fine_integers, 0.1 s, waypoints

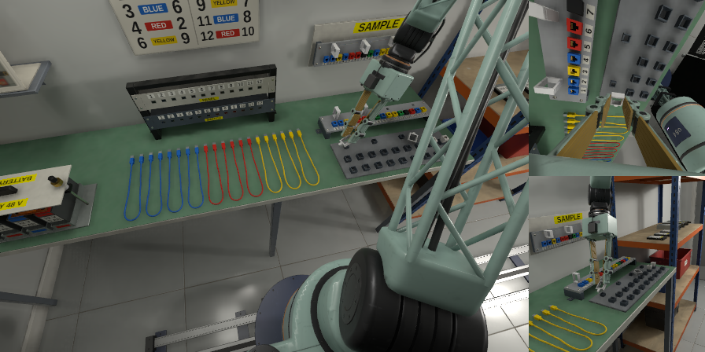R 565 -244 940, -22 37 -90, -97 -14 18, 31. Base. Camera 49 194 1579, 53 -12 -84, -22 -98 0
56546,-24417,93986,-21871,19710,6315,3056,0,0,0

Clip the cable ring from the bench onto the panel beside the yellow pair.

57992,-26681,94486,-23379,20749,5444,2282,5,-3,1
